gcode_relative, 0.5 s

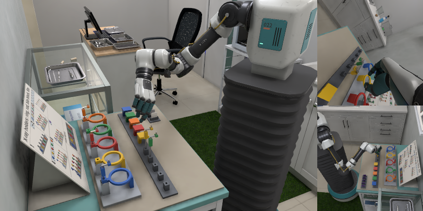R 470 -295 179, 38 -18 -91, 50 87 4, 12, tips 15 28 124, 15 66 126, 6 43 74, -10 40 66, -21 39 60. Base. Camera 1091 286 686, -69 -55 -48, -62 79 -1

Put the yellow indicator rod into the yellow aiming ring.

G91 G1 X-3.2 Y19.0 Z-8.8 A0.1 B0.4 C0.4 S11.8
